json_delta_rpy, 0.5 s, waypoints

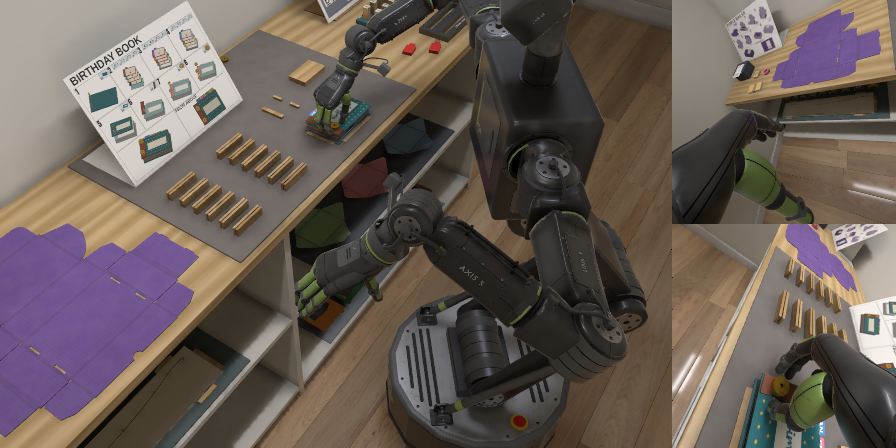R 391 -356 855, 0 0 -100, 75 66 0, 33, tips 14 23 124, 23 71 125, 6 72 126, -10 41 62, -21 40 56. L 402 390 1098, 0 0 -100, -100 0 0, 96, tips 15 12 123, 21 -106 124, 4 -106 125, -13 -107 122, -28 -104 102. Base. Camera 415 1070 1990, -1 -69 -73, -100 3 -2

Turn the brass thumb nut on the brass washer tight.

{"right": {"position": {"x": 0.7, "y": 0.5, "z": -0.1}, "rotation": {"roll": -0.1, "pitch": 0.0, "yaw": 22.7}, "grip": 0.34, "thumb": {"thumb_x": 0.1, "thumb_y": -0.1, "thumb_z": 0.0}, "index": {"index_x": -0.1, "index_y": -0.3, "index_z": 0.0}, "middle": {"middle_x": 0.3, "middle_y": -0.9, "middle_z": 0.0}, "ring": {"ring_x": 0.0, "ring_y": -0.1, "ring_z": 3.6}, "little": {"little_x": -0.3, "little_y": 0.0, "little_z": 3.5}}, "left": {"position": {"x": -0.2, "y": 0.1, "z": 0.0}, "rotation": {"roll": 0.3, "pitch": 0.2, "yaw": -0.2}}, "base": {"forward": -0.4, "left": -0.1, "turn_left": 0.0}}
